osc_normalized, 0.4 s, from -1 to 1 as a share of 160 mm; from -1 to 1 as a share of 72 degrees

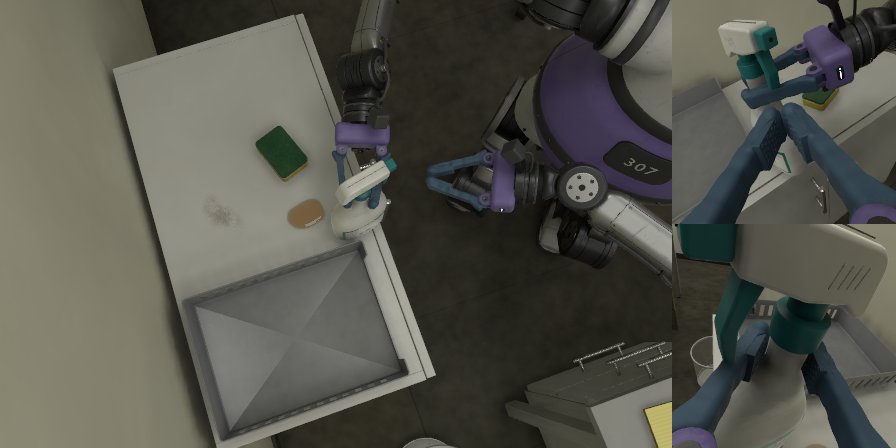R 456 -412 191, 90 41 -17, 42 -91 0, 25. L 381 -319 227, 29 -92 -27, -95 -32 5, 0. Camera 683 -347 1046, -20 -9 -98, -44 90 0

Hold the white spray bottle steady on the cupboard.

[0.006, 0.001, -0.069, 0.003, -0.002, 0.003, 0.02, 0.021, -0.244, -0.057, -0.026, -0.036, -0.030, 1.00]
